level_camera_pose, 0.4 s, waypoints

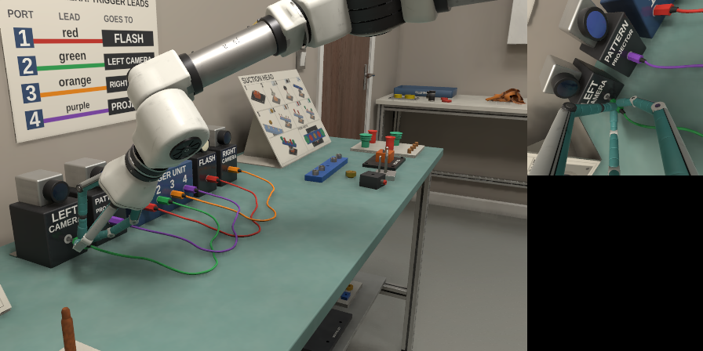R -301 323 730, -62 71 34, 62 70 -35, 2, tips 0 -2 194, 10 3 198, -10 3 198. Base. Camera 371, 0 28 96, 100 0 0
R425581432438571534562570465002t500500500i500500500m500500500 B500500500

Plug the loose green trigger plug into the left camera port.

R423580434438571534562571465024t500513495i471487485m529487485
